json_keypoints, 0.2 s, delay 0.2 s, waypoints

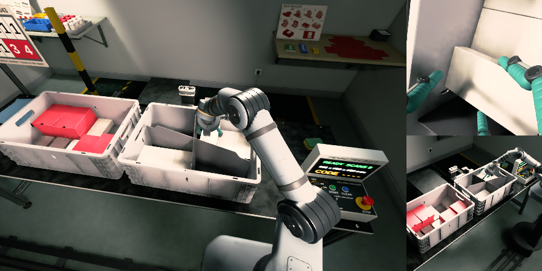R 689 261 158, 50 0 -87, -44 -86 -25, 105. Base. Head 10 49. Camera 18 183 870, 65 11 -75, 17 -98 0
{"arm": {"points": [629.1, 261.4, 261.4, 716.4, 315.4, 173.3, 661.9, 207.6, 141.7]}, "base": [0.0, 0.0, 0.000], "head": [0.175, 0.848]}

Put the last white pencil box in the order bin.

{"arm": {"points": [627.3, 244.6, 351.4, 710.7, 291.6, 261.2, 664.2, 198.5, 233.9]}, "base": [-0.1, 0.6, 0.000]}
